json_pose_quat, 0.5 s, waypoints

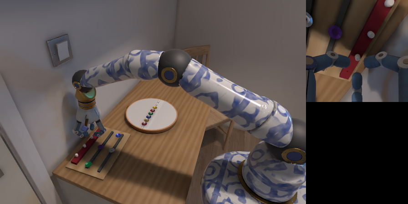R 691 73 52, 7 1 -100, 99 11 7, 26, tips 0 -21 133, 18 11 132, -18 11 132. Base. Camera 204 462 626, 38 -72 -58, -88 -48 3
{"arm": {"position": [0.691, 0.073, 0.052], "rotation": [0.022, 0.668, 0.743, 0.025], "gripper": 0.026, "thumb": [0.000, -0.021, 0.133], "index": [0.018, 0.011, 0.132], "middle": [-0.018, 0.011, 0.132]}, "base": [0.000, 0.000, 0.000]}

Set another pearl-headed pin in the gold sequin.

{"arm": {"position": [0.695, 0.074, 0.029], "rotation": [0.022, 0.668, 0.743, 0.026], "gripper": 0.018, "thumb": [0.000, -0.018, 0.131], "index": [0.015, 0.009, 0.132], "middle": [-0.015, 0.009, 0.132]}}
